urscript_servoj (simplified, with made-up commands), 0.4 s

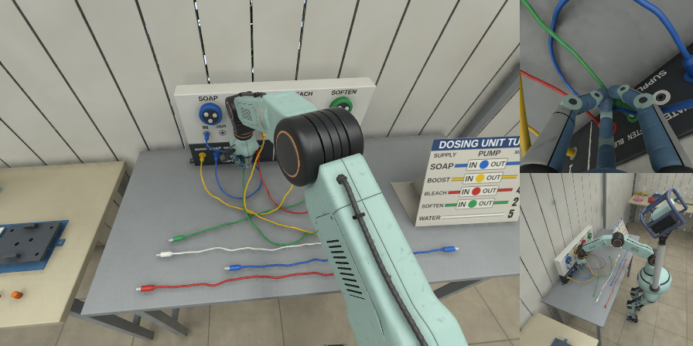R joints -17 50 60 -5 57 6, 633 195 65, 10 0 -99, 97 24 10, 0, tips 0 -6 147, 11 5 148, -5 3 148. Torso joints 278. Base. Head -6 49. Camera 51 202 676, 66 -7 -75, -10 -99 0
servoj([-0.3037, 0.8793, 1.0427, -0.0803, 0.9941, 0.0997])
rq_move(255)
set_thumb([0.000, -0.006, 0.147])
set_index([0.011, 0.005, 0.148])
set_middle([-0.005, 0.003, 0.148])
set_torso([0.278])
set_base([0.000, 0.000, 0.0000])
set_head([-0.1020, 0.8510])

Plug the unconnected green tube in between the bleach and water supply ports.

servoj([-0.3205, 0.8135, 1.1899, -0.1521, 0.8078, 0.2465])
rq_move(242)
set_thumb([0.000, 0.009, 0.139])
set_index([-0.009, -0.005, 0.136])
set_middle([0.012, -0.007, 0.135])
